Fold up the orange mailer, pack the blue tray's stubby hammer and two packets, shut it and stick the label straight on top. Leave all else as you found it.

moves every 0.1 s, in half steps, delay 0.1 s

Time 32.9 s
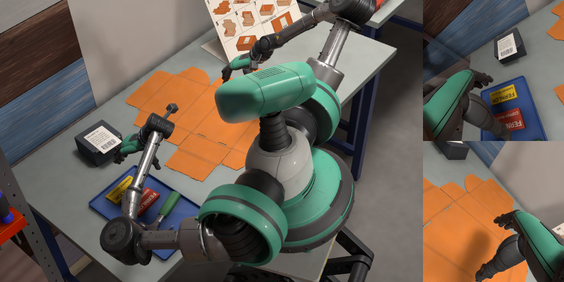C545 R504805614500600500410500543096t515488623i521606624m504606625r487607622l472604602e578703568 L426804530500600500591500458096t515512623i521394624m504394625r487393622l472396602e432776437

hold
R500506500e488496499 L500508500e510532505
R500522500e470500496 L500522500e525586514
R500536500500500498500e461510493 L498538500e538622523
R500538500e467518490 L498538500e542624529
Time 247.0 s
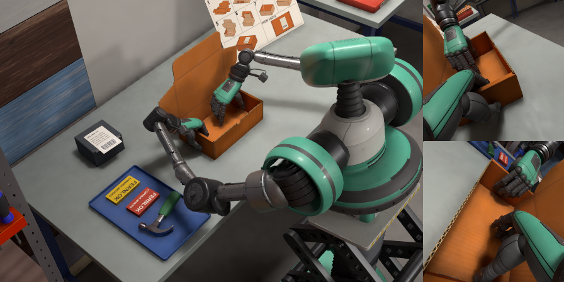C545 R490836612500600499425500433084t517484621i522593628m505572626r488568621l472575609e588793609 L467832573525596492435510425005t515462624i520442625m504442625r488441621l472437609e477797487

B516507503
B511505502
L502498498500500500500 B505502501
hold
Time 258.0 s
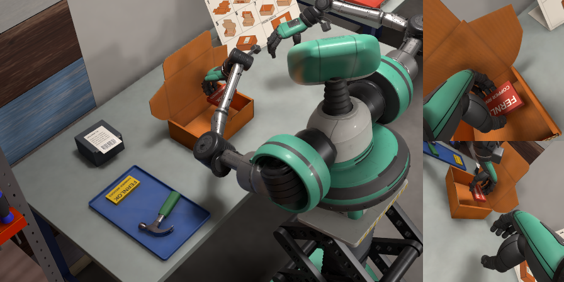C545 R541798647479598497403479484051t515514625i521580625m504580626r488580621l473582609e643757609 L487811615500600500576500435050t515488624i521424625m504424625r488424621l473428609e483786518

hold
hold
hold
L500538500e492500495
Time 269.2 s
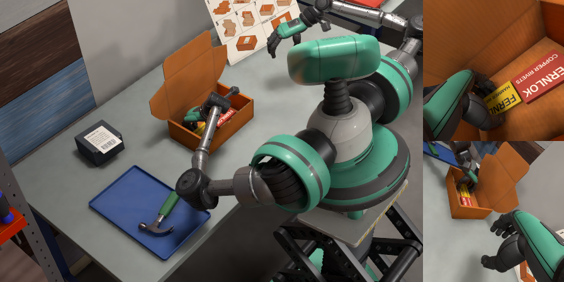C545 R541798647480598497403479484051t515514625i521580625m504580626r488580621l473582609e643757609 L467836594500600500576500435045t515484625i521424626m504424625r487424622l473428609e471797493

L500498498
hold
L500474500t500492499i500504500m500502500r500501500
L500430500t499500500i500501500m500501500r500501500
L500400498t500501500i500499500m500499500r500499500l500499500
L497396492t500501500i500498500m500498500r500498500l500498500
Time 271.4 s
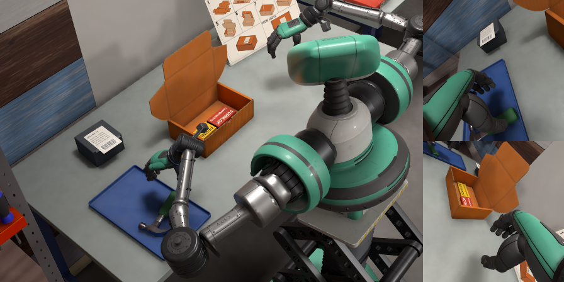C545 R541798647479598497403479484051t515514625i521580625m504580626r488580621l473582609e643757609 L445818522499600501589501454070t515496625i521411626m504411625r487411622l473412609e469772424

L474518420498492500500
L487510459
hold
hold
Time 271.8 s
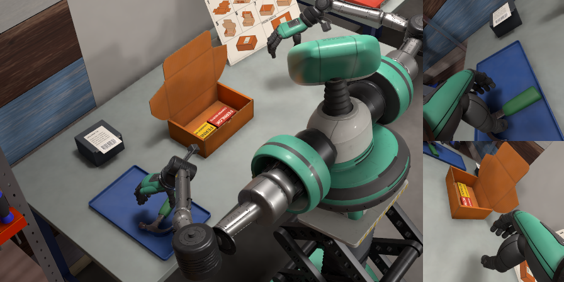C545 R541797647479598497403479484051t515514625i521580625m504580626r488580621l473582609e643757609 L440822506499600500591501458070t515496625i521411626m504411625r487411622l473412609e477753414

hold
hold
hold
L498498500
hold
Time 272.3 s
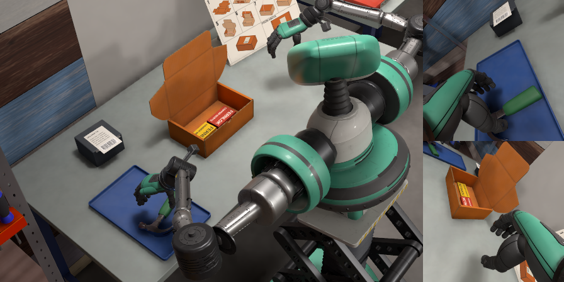C545 R541797647479598497403479484051t515514625i521580625m504580626r488580621l473582609e643757609 L440822506500600500591500458070t515496625i521411626m504411625r487411622l473412609e477754414

hold
hold
L506522496t500497500i500504500m500505500r500505500l499502500
L509544491t500491500i500509500l499502500
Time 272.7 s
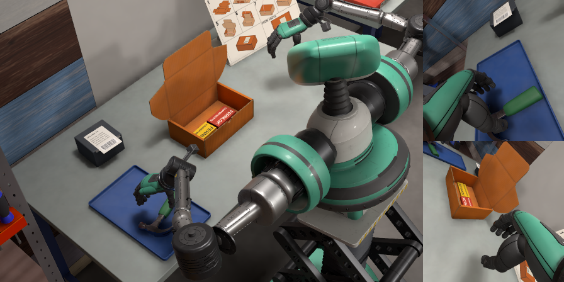C545 R541797647479598497403479484051t515514625i521580625m504580626r488580621l473582609e643757609 L439822506499600500591501458070t515496625i521411626m504411625r487411622l473412610e477754414

L509552491i500503500m500505500l499501499
L504544496500498500500t500498500i500503500m500505500r500505500l499498499
L502538498t500498500i500502500l499497498
L502532498t500498500m500501500l499500498
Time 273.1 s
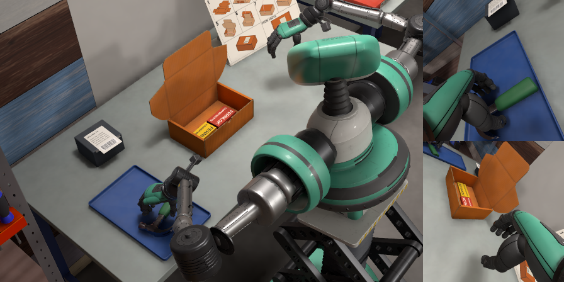C545 R541797647479598497403479484051t515514625i521580625m504580626r488580621l473582609e643757609 L441833505500600500591500459057t515489625i521417626m504417625r487417622l473418611e476756414

L500520500t501485498i500508499m500503499
Lt500499500i500501500m500501500l499497498
L500500500t500502500l500499499
Li500497500
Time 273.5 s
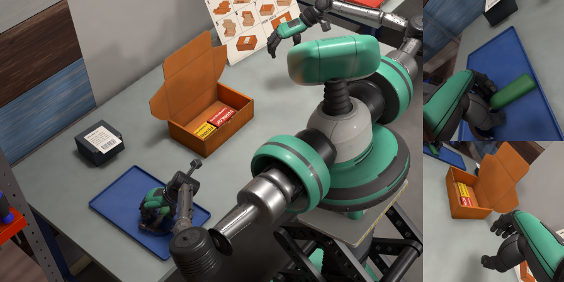C545 R541797647479598497403479484051t515514625i521580625m504580626r488580621l473582609e643757609 L441836505500600500591500459046t515482624i521422626m504420625r487419622l472416609e475759415

Lt500497500i500504500m500503500r500503500l500503500
Li500505500m500505500r500505500l500505500
Li500505500m500505500r500505500l500505500
Lt500495500i500506500m500505500r500505500l500505500
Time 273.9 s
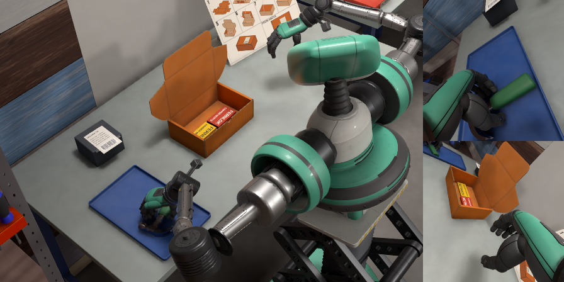C545 R541797647479598497403479484051t515514625i521580625m504580626r488580621l473582609e643757609 L441836505500600500591500459044t515482625i521424626m504423625r487422622l472420609e475759415

Lt500496500i500506500m500505500r500505500l500505500
Lt500496500i500506500m500505500r500505500l500505500
Lt500495500i500506500m500505500r500505500l500505500
Lt500495500i500506500m500505500r500505500l500505500
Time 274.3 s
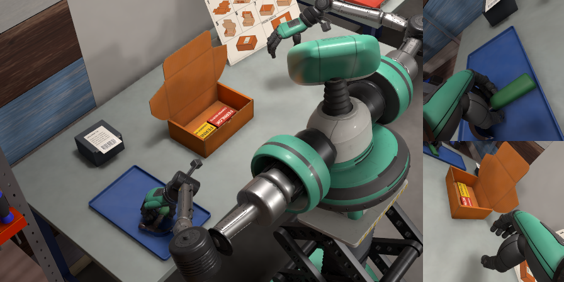C545 R541798647479598497403479484051t515514625i521580625m504580626r488580621l473582609e643757609 L441836505500600500591500459033t515478625i521431626m504429625r488428622l472426609e475758415

Lt500495500i500504500m500505500r500505500l500505500
Lt500495500i500501500m500505500r500505500l500505500
Lt500500499i500500499m500505500r500505500l500505500
Lm500505500r500505500l500505500
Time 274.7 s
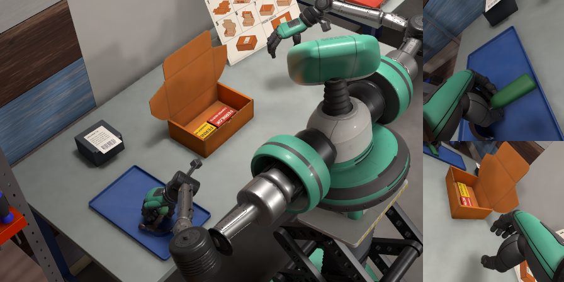C545 R541798647479598497403479484051t515514625i521580625m504580626r488580621l473582609e643757609 L441836505499600500591500459026t515474625i521432626m504435625r488434622l472432609e475758415

Lt500496499i500504499m500500499r500506500l500506500
Lt501480495i500512497m500503498
Lt503466488i499519495m500506497
Lt505457481i499524492m501511496r501507497
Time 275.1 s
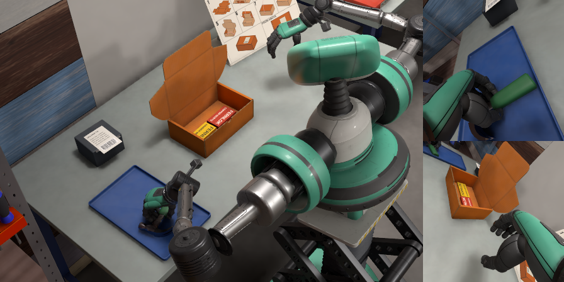C545 R541798647479598497403479484051t515514625i521580625m504580626r488580621l473582609e643757609 L441836505500600500591500459023t515473624i521434625m504436625r487439622l472439609e475759415

Li499524491r501508497
Lt505460481i499525490
hold
Lm500509496
hold
L500496500
L500480500
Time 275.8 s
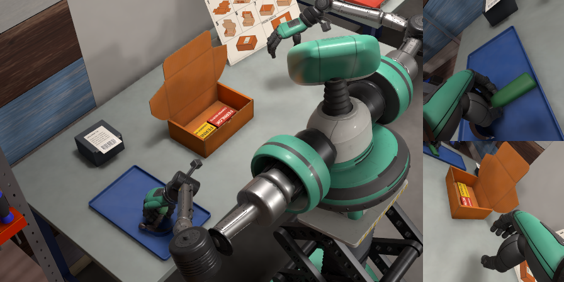C545 R541797647479598497403479484051t515514625i521580625m504580626r488580621l473582609e643757609 L441836505500600500591500459021t516471624i522433626m504438625r488439622l472439609e476758415

L500462500
L500450500
L502448500
L500464500
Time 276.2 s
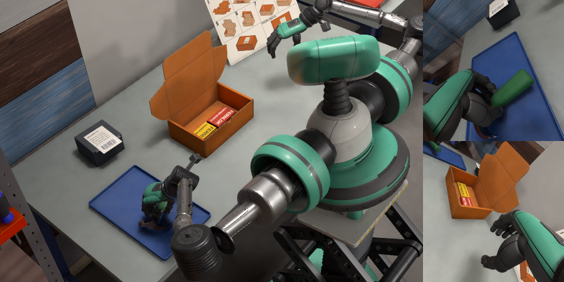C545 R541797647480598497403479484051t515514625i521580625m504580626r488580621l473582609e643757609 L441829505500600500591500459020t517471624i522433626m504438625r488441622l472439609e477755414

L500486500500500500500
hold
L500496500
L500490500
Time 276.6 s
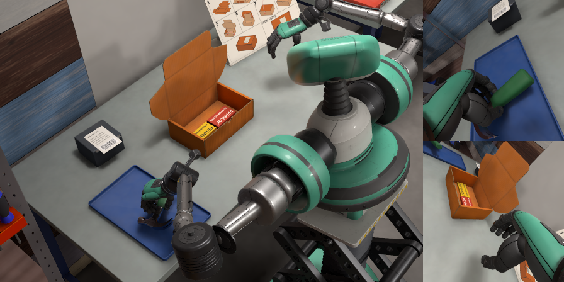C545 R541798647480598497403479484051t515514625i521580625m504580626r488580621l473582609e643757609 L441826505500600500591500459020t517471624i522433626m504438625r488441622l472439609e477753413

L502466506
L505442516498502500500
L515440543498504500500t502461481i498526490
L525454570500506500500
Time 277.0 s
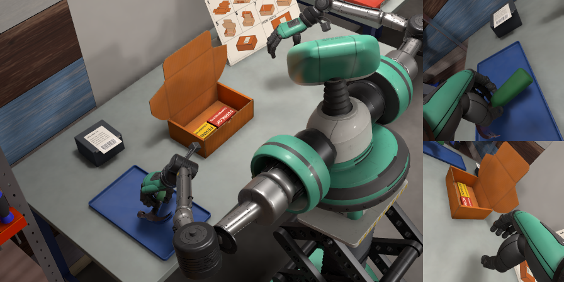C545 R541797647480598497403479484051t515514625i521580625m504580626r488580621l473582609e643757609 L441819507500600500591500458020t517470624i522433626m504438625r488442621l472439609e478752413

L532468588500506500500e448608564
L531474592500506500500
L533474594500508500500
L535476590500508500500
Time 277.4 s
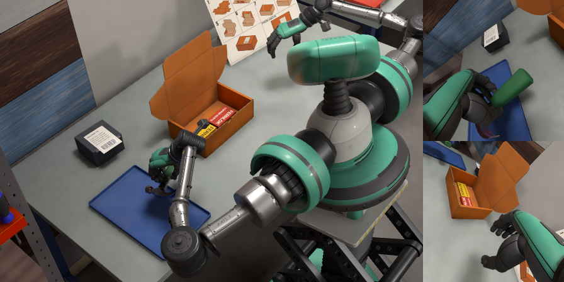C545 R541797647480598497403479484051t515514625i521580625m504580626r488580621l473582609e643757609 L448812525500600500589500454020t516470624i522433626m504437625r488442621l472439609e468772426

L535476592500508502500
L535480592500508502500
L533484592500508500500
L533488592500508500500e488518605
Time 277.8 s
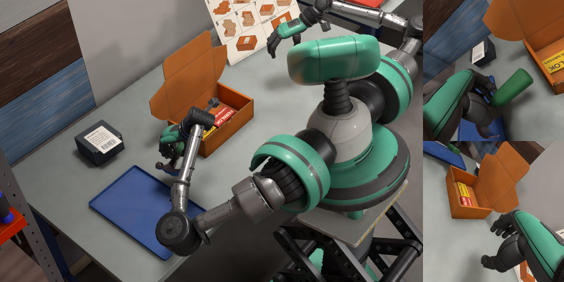C545 R541798647480598497403479484051t515514625i521580625m504580626r488580621l473582609e643757609 L455808545500600500586500449020t516470624i522433626m504437625r488442621l472439609e462786448

L535492594500508500500e495512601
L535496594500508500500e501508598
L535498592500508502500
L535500592500508502500
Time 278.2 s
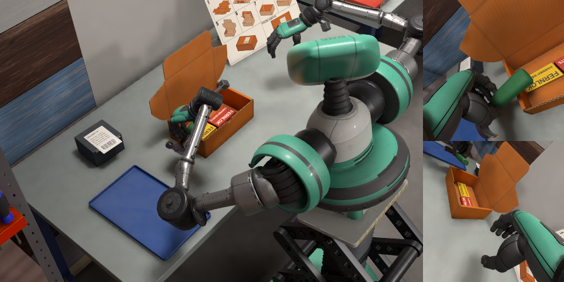C545 R541798647480598497403479484051t515514625i521580625m504580626r488580621l473582609e643757609 L462808564500600499583500444020t516470624i522433626m504437625r488442621l472439609e461789470

L533498594502508500500
L533498592502508500500
L535500592500508500500
L535498592500506500500
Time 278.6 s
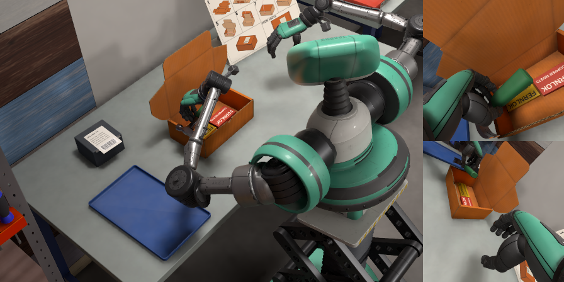C545 R541798647480598497403479484051t515514625i521580625m504580626r488580621l473582609e643757609 L469808584500600499579500439020t516470624i522433626m504437625r488442621l472439609e465789490

L533498594502506500500e532480576
L530498586502508502500e531478568
L520498553e521486541
L507498518
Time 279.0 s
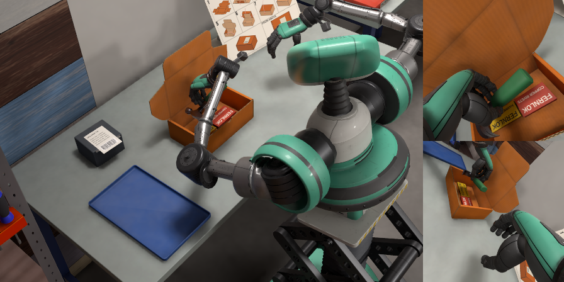C545 R541798647480598497403479484051t515514625i521580625m504580626r488580621l473582609e643757609 L476808603500600499576500435020t516470624i522433626m504437625r488442621l472439609e472785506

hold
Lt502461481i497527489m501510495
hold
L500496500
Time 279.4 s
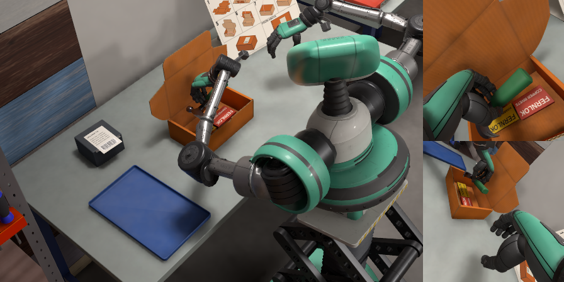C545 R541797647480598497403479484051t515514625i521580625m504580626r488580621l473582609e643757609 L476808603500600500576500435020t516470624i519433626m504437625r488442621l472439609e473785508

L502520500
L506560496t500462482i504526490m501510495
L506590494
L504590496
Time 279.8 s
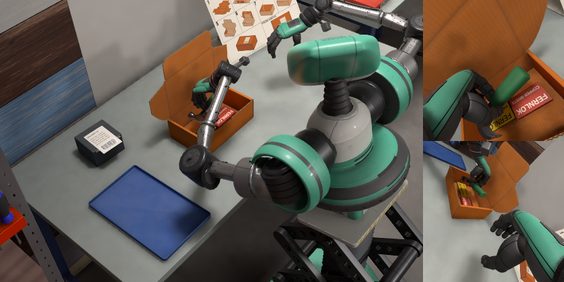C545 R541798647479598497403479484051t515514625i521580625m504580626r488580621l473582609e643757609 L477817603500600500576500435020t517470624i516433625m503438625r488443621l472439609e474788507

L502574498
L502552498e503516490
L502528498t498462482i503527490r500503499e500506494
Lr500501500e500504496
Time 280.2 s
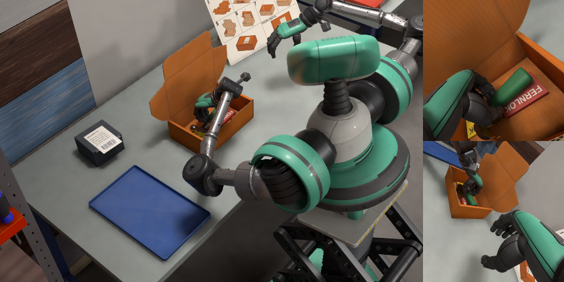C545 R541798647479598497403479484051t515514625i521580625m504580626r488580621l473582609e643757609 L477831603499600500576501435019t517470624i517433626m503438624r488443620l472439609e475794504

L500506498
hold
Lt498461481i497525490m501508497r500501500
R498498500t500505500i500496500m500495500r500496500l500495500 L498504500t497475491i498516495m500505498
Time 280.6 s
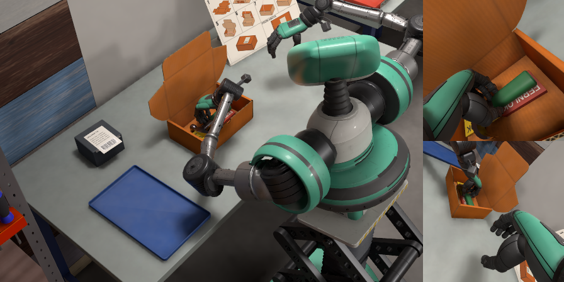C545 R541798647479598497403479484051t515514625i521580625m504580626r488580621l473582609e643757609 L477832603499600499576500435020t517471624i523434626m504439624r488442620l472439609e476794504

R496496496500502500500t500506500i500495500r500495500l500494500 L498502500t499496499i500503500m500501500r500501500
R492492495500504500500i500495500m500494500l500494500 L498496498t500501500i502499500m500499500r500499500l500499500
R487488491500506500500t500501500i500499500m500499500r500495500 L500488498t500501500i501499500m500498500r500498500l500498500
R475478484500512502500t500506499i500497500m500498499 L500468498t500501500i501498500m500498500r500497501l500497500
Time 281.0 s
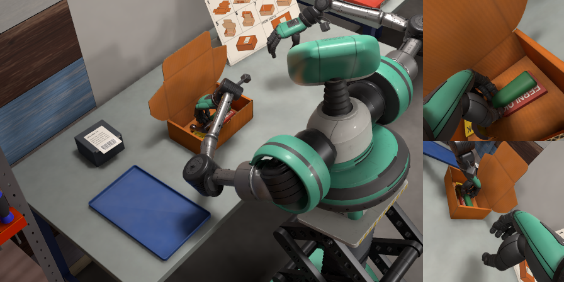C545 R540797646479598497403479486041t515519625i521575625m504574626r488576621l473576609e643757609 L477832603499600499576500435024t517474625i522432626m504438624r488442619l472439609e476794504

R454458469500524502500t500501500i500499500m500498500r500499500 L498430498t500502500i501498500m500497500r500497500l500497500
R439442458500530500500t500504499i500498500m500498500r500499500 L498406496502502498500t500507499i500494499m500492500r500491501l500490500
R437438458502532502500t500499500i500499500 L496410494500508498500t499511500i499490499m500487501r500488501l500487501e482462505
R441444464502530502500 L493434488496516500500i498493499r500487502l500487500
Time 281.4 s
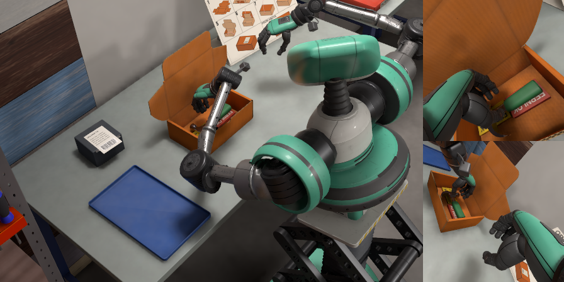C545 R530787639479598501402479502036t515522624i521573625m504572625r488573621l473575609e641761611 L477817602500600500575500434032t517477624i523428626m504432624r488435620l472432609e474791505

R448450468500528502500 L493466482494526500500t499505500r500490501l500491500
R452456469500524502500 L492490478494534498500t499501500
R456460471500522502500 L490500477492538499500
R458462473500522502500 L490500477492540499500
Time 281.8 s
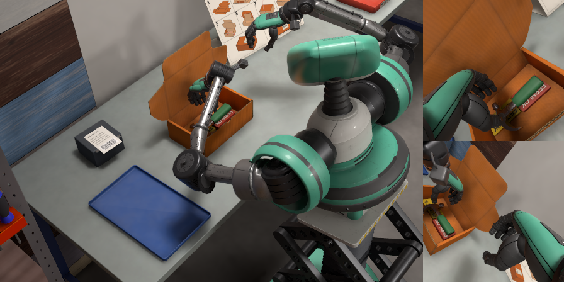C545 R519778633478597505405478520036t515521624i521573625m504572625r488572621l473575609e630771616 L475811598500600496561497420046t516484624i521423625m504423625r488423621l472420610e470787502

R460462473500522502500 L490500477492538499500
R458460473502522500500 L490500477494538500500
R458460473502520500500 L492502476494538500500
R458460471500520502500 L490502477492538499500
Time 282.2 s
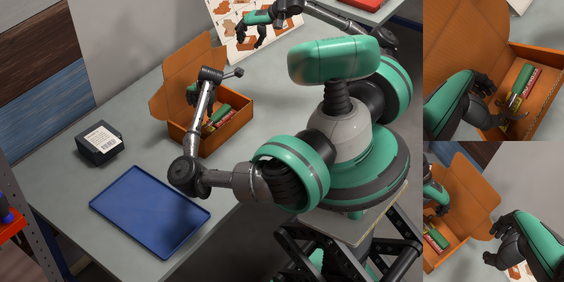C545 R510769627479597509409477535036t515521624i521573625m504572625r488572621l473575609e615774620 L473811593497600491536492407046t515484625i521423625m504423625r488423621l472420610e466786496

R458462471500520502500 L492500476492538499500
R458462473500520502500 L492500476492538499500
R458462473500522500500 L492500476492538499500
R458462471500522500500 L490500477492538499500
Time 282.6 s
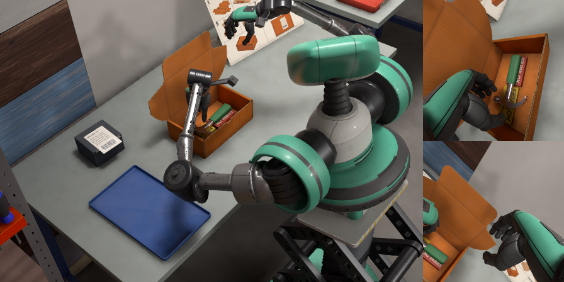C545 R501761622479597512416476548036t515521624i521573625m504572625r488572621l473575609e599772622 L471811588495599486508486401046t515484625i521423625m504423625r488423621l472420610e464786492

R456462471502520502500 L490500477494538498500
R454466475502518502500 L490500477492538499500
R451472482500514500500 L492500476492538501500e493488492
R443478490500510500500 L494500476492538501500e493488492
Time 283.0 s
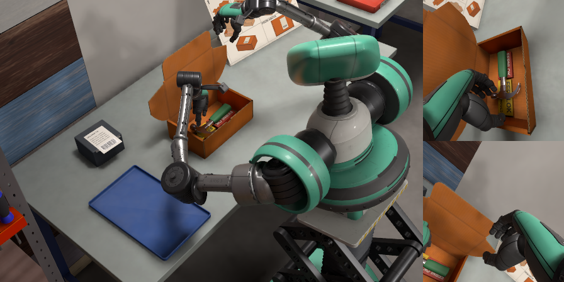C545 R491754616481597515424476560036t515521624i521573625m504572625r488572621l473575609e583766621 L469811583491598483480481404046t515484625i521423625m504423625r488423621l472420610e463785489

R438488498500506502500 L492502476492538499500
R432496503 L492502476492538499500
R428498507 L492500476492538499500
R426498507502500500500 L492500476492538499500
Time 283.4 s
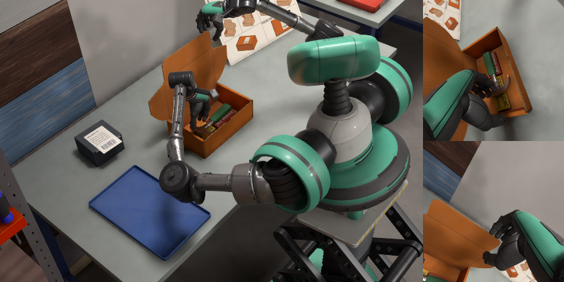C545 R479752616482597515426476563036t515521624i521573625m504572625r488572621l473575609e571762617 L467812579487597481458477412046t515484625i521423625m504423625r488423621l472420610e462783488

R426500507 L492500476494538500500
R438500504 L495500480494532500500
R466500502500500502500 L495500488
hold
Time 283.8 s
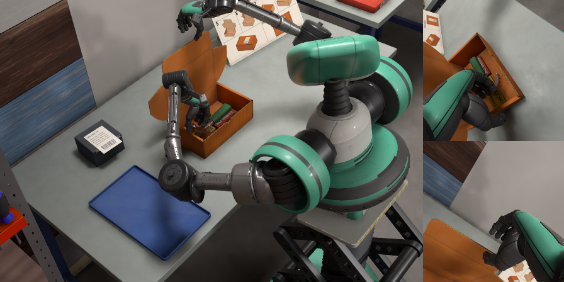C545 R463752618483597516426476563036t515521624i521573625m504572625r488572621l473575609e560758611 L465812574481596480435473429046t515484625i521423625m504423625r488423621l472420610e461782489

R502498502 L502498500500500500500
hold
hold
hold
R500498500
